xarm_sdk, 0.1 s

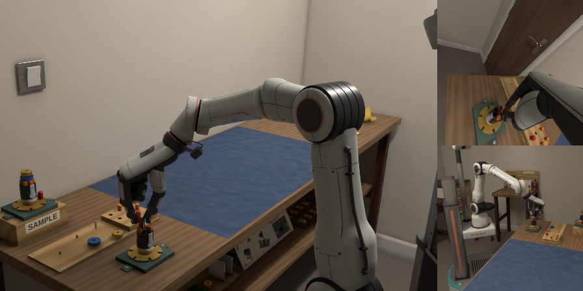R 461 -374 111, 3 0 -100, 100 9 3, 0, tips 21 51 176, 23 80 179, 9 62 96, -15 59 86, -31 57 78. Base. Camera 380 789 703, -9 -94 -33, -100 8 3
arm.set_servo_cartesian([460.9, -374.3, 111.4, 178.0, 0.2, 95.3])
arm.set_gripper_position(0)
arm.move_thumb(21.3, 50.6, 176.3)
arm.move_index(22.7, 79.6, 178.7)
arm.move_middle(9.2, 62.1, 96.1)
arm.move_ring(-14.5, 58.9, 85.8)
arm.move_little(-30.9, 57.4, 77.7)
base.move(0.0, 0.0, 0.0)

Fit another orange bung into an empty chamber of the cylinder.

arm.set_servo_cartesian([460.7, -373.7, 109.9, 178.0, 0.1, 95.3])
arm.move_thumb(21.8, 52.7, 176.3)
arm.move_index(23.2, 77.1, 178.2)
arm.move_middle(9.2, 62.1, 95.7)
arm.move_ring(-14.7, 58.8, 85.9)
arm.move_little(-30.3, 57.4, 77.7)
